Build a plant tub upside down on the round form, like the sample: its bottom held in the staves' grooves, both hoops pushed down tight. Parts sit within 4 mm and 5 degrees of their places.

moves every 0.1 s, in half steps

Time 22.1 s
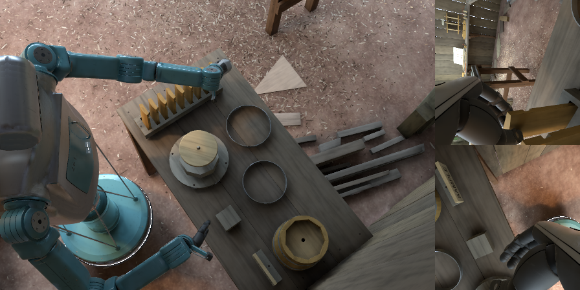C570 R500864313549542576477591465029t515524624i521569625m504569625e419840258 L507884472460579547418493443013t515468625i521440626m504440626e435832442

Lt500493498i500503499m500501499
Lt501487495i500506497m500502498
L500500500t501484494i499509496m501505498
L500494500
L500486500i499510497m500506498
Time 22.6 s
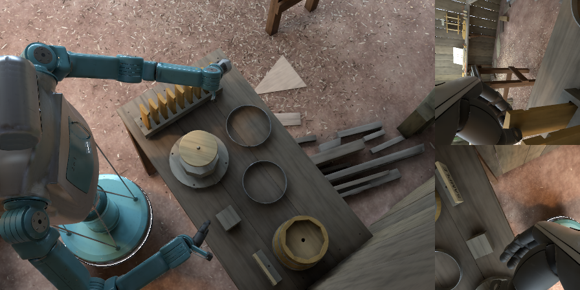C570 R500864313549542576477591465029t515524624i521569625m504569625e419840258 L507883472460579547418493443011t515465624i521440625m504439625e435832442

L500468500
L500452500500502500500
L501444498500508500500
L501448496500514500500e489498530
L502462494499524502500
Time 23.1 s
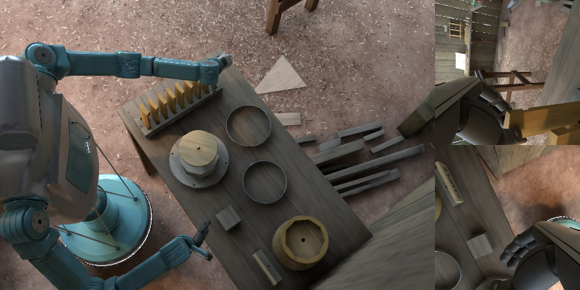C570 R500864313549542576477591465029t515524624i521569625m504569625e419840258 L508872472463579549415493448011t515466624i521440625m504440625e433832447

L504474491499532502500
L505482487500536500500
L508484484500536500500
L512488481500538500500
L512488479500538500500
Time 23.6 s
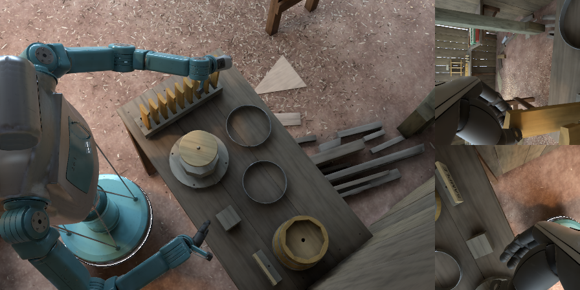C570 R500864313549542576477591465029t515524624i521569625m504569625e419840258 L510866469481579559403493478011t515466624i521440625m504440625e427835454

L511488476500538500500
L512488475500538500500
L511490472500538500500
L509490471500538500500
L508492469500538500500
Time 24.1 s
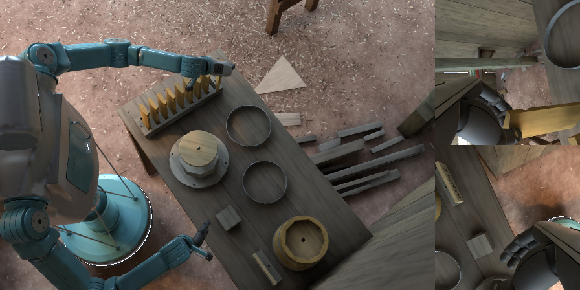C570 R500864313549542576477591465029t515524624i521569625m504569625e419840258 L514863461503578562401493514011t515466624i521440625m504440625e422835460

L507492471498536499500
L508492469498536499500
L505492470500538500500
L502494467500538500500
L501494468500538500500
